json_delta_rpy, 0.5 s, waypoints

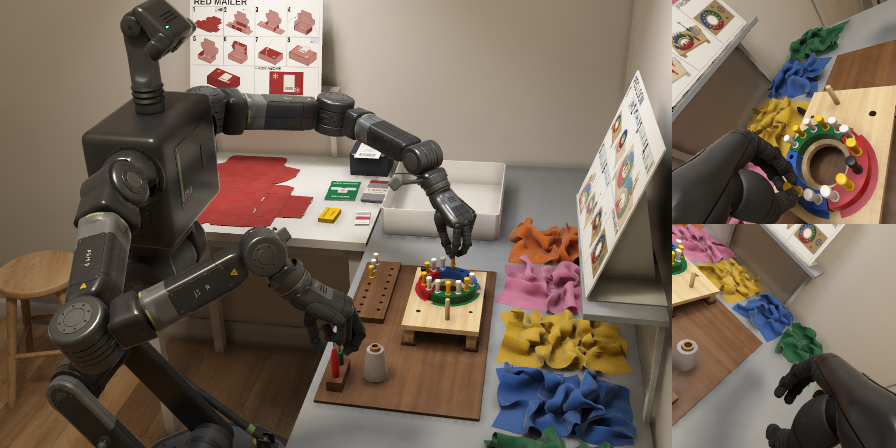R 456 -351 210, 0 0 -100, 98 18 0, 30, tips 15 24 124, 23 69 126, 6 69 125, -10 40 66, -21 39 59. L 605 153 126, 4 -2 -100, -77 64 -5, 2, tips 16 -37 124, 24 -54 125, 5 -55 125, -10 -43 56, -22 -42 51. Base. Camera 767 -1459 1039, -23 86 -46, 97 23 -5

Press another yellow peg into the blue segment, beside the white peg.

{"right": {"position": {"x": -0.2, "y": 0.0, "z": 0.1}, "thumb": {"thumb_x": 0.1, "thumb_y": -0.1, "thumb_z": 0.0}, "middle": {"middle_x": 0.0, "middle_y": -0.7, "middle_z": 0.0}, "ring": {"ring_x": -0.1, "ring_y": -0.1, "ring_z": 0.0}, "little": {"little_x": -0.5, "little_y": 0.0, "little_z": 0.0}}, "left": {"position": {"x": 0.0, "y": 0.0, "z": -7.5}, "grip": 0.00, "thumb": {"thumb_x": -0.7, "thumb_y": -13.3, "thumb_z": -4.4}, "index": {"index_x": -1.1, "index_y": 5.3, "index_z": -2.5}, "middle": {"middle_x": 0.0, "middle_y": 8.8, "middle_z": -4.2}, "ring": {"ring_x": -0.2, "ring_y": -0.3, "ring_z": -0.1}, "little": {"little_x": 0.4, "little_y": 0.0, "little_z": -0.1}}, "base": {"forward": 0.0, "left": -0.1, "turn_left": 0.0}}
